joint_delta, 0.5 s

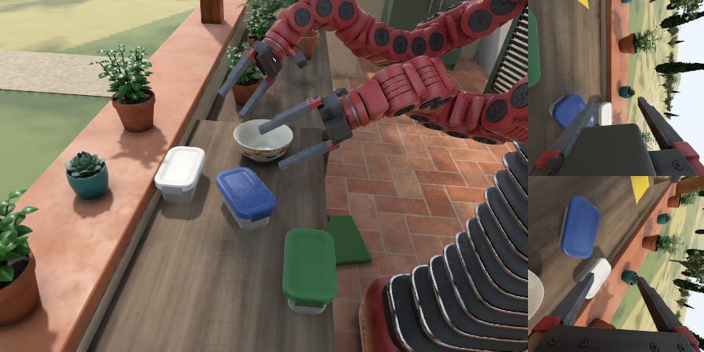R joints 24 19 -30 14 -5 -27 58, 761 107 242, 52 58 -63, 43 47 77, 80. L joints 8 7 -29 37 -42 -28 47, 658 286 245, 87 19 -46, 44 10 89, 80. Torso joints 783. Camera 638 890 632, 5 -80 -60, -100 -9 3

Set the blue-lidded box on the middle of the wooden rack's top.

R499498501500499501496500 L501497497499504503497500 T449
